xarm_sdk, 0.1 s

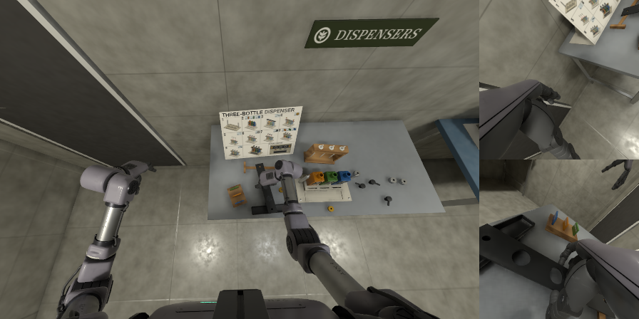R 405 -153 5, -5 -1 -100, -5 100 -1, 29, tips 15 16 109, 24 76 110, 5 44 74, -11 40 66, -27 38 59. L 394 404 240, -22 22 -95, -92 26 28, 96, tips 15 12 123, 26 -105 124, 5 -106 125, -16 -106 122, -40 -102 103. Base. Camera 216 -2 917, 36 -1 -93, -3 -100 0
right.set_servo_cartesian([405.0, -152.7, 5.1, -179.7, -2.6, -177.4])
right.set_gripper_position(255)
right.move_thumb(15.3, 16.2, 109.0)
right.move_index(23.6, 76.3, 110.0)
right.move_middle(5.0, 43.8, 73.7)
right.move_ring(-11.3, 40.3, 65.6)
right.move_little(-27.1, 37.8, 59.0)
left.set_servo_cartesian([393.7, 404.2, 239.8, 163.7, 8.5, -108.3])
left.set_gripper_position(850)
left.move_thumb(15.0, 12.0, 123.1)
left.move_index(25.9, -105.4, 124.4)
left.move_middle(5.0, -106.2, 125.3)
left.move_ring(-16.1, -106.4, 121.7)
left.move_little(-39.7, -102.0, 103.2)
base.move(0.0, 0.0, 0.0)

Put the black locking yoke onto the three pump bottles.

right.set_servo_cartesian([404.9, -152.7, 6.2, -179.7, -2.6, -177.4])
right.set_gripper_position(103)
right.move_thumb(16.3, 26.6, 108.0)
right.move_index(22.6, 66.7, 107.3)
right.move_middle(5.0, 43.8, 71.2)
right.move_ring(-11.3, 40.3, 62.7)
right.move_little(-27.1, 37.7, 56.6)
left.set_servo_cartesian([393.6, 403.9, 240.0, 163.7, 8.5, -108.3])
base.move(0.0, 0.1, 0.0)
